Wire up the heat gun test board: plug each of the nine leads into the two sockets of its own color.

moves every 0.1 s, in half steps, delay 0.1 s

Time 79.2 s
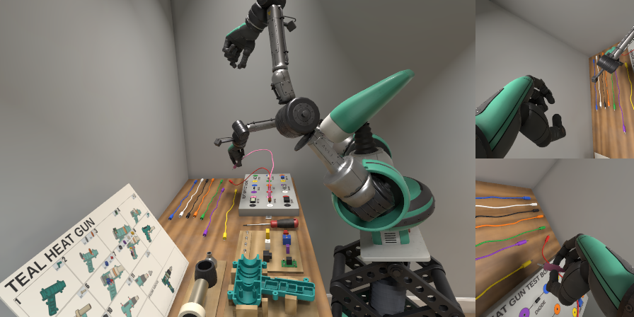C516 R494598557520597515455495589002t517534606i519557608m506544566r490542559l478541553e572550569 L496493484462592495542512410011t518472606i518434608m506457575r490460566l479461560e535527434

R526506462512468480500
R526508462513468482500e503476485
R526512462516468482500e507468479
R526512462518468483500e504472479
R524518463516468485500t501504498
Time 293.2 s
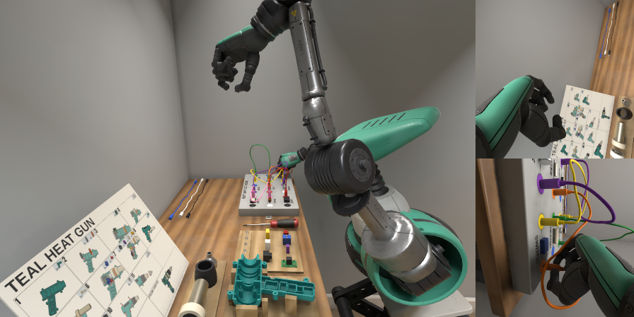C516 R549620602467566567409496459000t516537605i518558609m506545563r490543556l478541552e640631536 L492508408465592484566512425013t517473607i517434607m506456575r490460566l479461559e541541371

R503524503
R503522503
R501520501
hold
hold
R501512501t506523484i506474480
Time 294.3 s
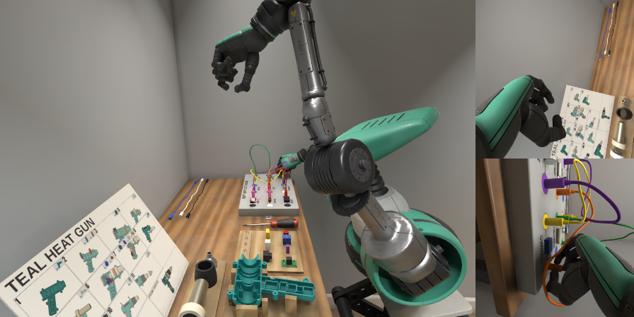C516 R550621602467567567409497459010t517530607i518565608m506544573r490539564l479539558e641631536 L492507408465592484566512425013t517473607i517434607m506456575r490460566l479461559e541541371

R504458487t500498499i499502500m500500502
R506434486m500500501r500501501e489482520
R506410486i500499500r500501499e479472533
R506402491r500500499e476462538
R501432496e483468528
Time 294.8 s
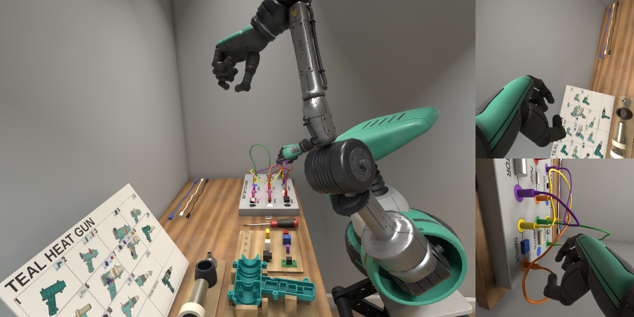C516 R551606599467567567409497459013t517527607i517567608m506544574r490540567l479539559e639627539 L492507408465592484566512425013t517473607i517434607m506456575r490460566l479461559e541541371

Re490488513
hold
hold
hold
hold
L501496499
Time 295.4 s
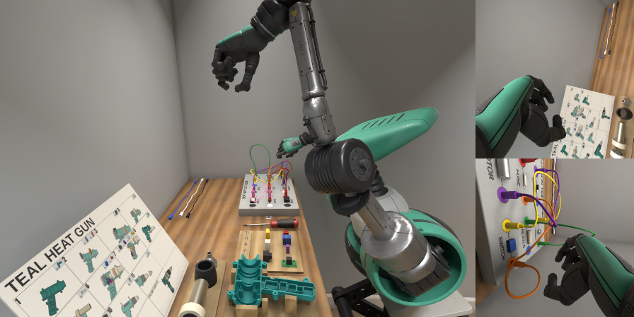C516 R551600599467567567409497459013t517528606i517566608m506544574r490540566l479539559e636624543 L492507408465592483566512425013t517473607i517434607m506456575r490460566l479461559e541541371

R500502500e506494497 L504488499501500501500e500492497
Re510486493 L506478500e501482496
Re516478490 L508468500e503472497
Re518474487 L506464500499500501500e504466501
Re518472487 L500462500e504464504
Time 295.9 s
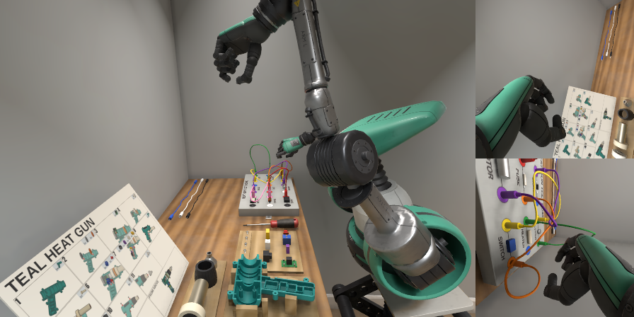C516 R551600599467567567409496459013t517528606i517566608m506544574r490540566l479539559e639620541 L493501408464592484565513425013t517473607i517434607m506456575r490460566l479461559e543535371

Re518472487 L497464500e504464504
Re517472489 L494466500e503466506
R500500500e515474490 L496470501e504470507
Re510480493 L497476500501500499500e503476506
L494486500e500486506
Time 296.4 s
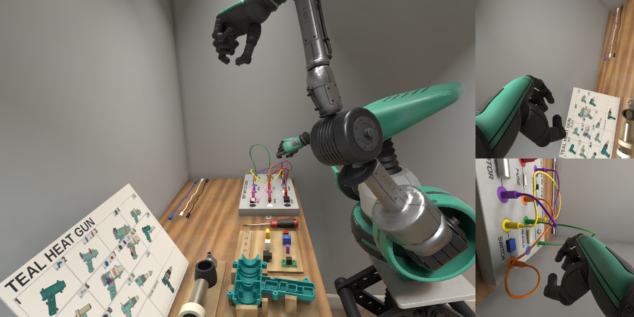C516 R551600599467567567409497459013t517528606i517566608m506544574r490540566l479539559e643613538 L493493408464592484565512425013t517473607i517434607m506456575r490460566l479461559e544527372

R499498499 L494494500e499492504
L494502500
hold
hold
hold
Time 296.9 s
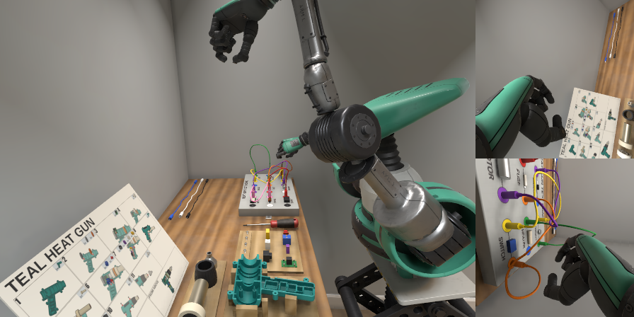C516 R551600599467567567409497459013t517528606i517566608m506544574r490540566l479539559e644613538 L492493408464592484566512425013t517473607i517434607m506456575r490460566l479461559e543527373

R501464467493502496500t500498500i500502500
R500430434486506492500t499493500i499507500
R496412415481508488500t498487502i498512501e479454539
R490416412479510488500t497484509i498515509e464450546
R477422411474510486500t499485514i499517517e453440552
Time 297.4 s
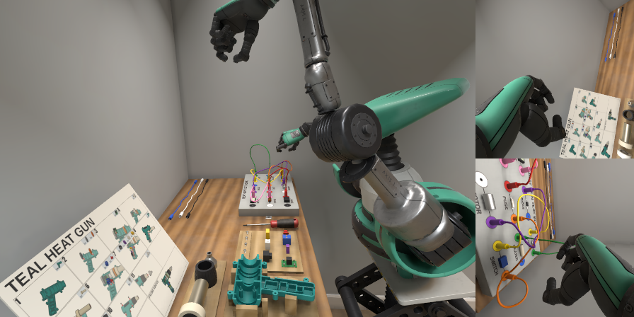C516 R550585583475576560407498464031t516515610i515579612m506544575r490540566l479539559e640605544 L492492408464592484566512425013t517473607i517434607m506456575r490460566l479461559e543527373

R466430411470512485500t500489514i500509514e439430555
R451440413467514485500t501493508i500505506e423430554
R438452415464514485500t501497503e416428547
R425464416463514486500t500499501
R418476421464516488500
